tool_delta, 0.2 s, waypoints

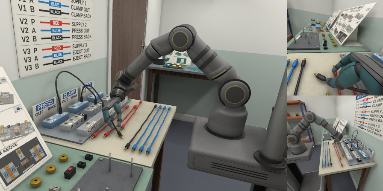R -84 366 732, 34 81 -48, -79 -3 -62, 10, tips 12 24 104, 12 55 105, 5 37 62. Base. Camera 402, 2 31 95, 100 -7 0

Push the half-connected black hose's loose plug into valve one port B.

R499499503499502502499t500500499i500500500m500500500
